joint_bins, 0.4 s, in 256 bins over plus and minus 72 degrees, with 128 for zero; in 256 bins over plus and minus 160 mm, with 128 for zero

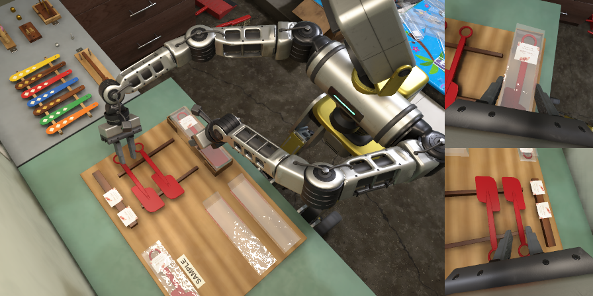R joints 85 41 -93 41 -55 71 -106, 621 -319 77, 24 52 -82, 95 5 31, 28. L joints 95 -15 -107 71 -81 45 -4, 398 -249 70, 8 -49 -87, -100 -4 -7, 62. Torso joints 352. Base. Camera 713 214 1065, -31 -35 -88, -80 60 4

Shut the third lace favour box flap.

128 128 128 128 128 128 128 65 127 125 128 124 129 129 127 131 128 128 128 128
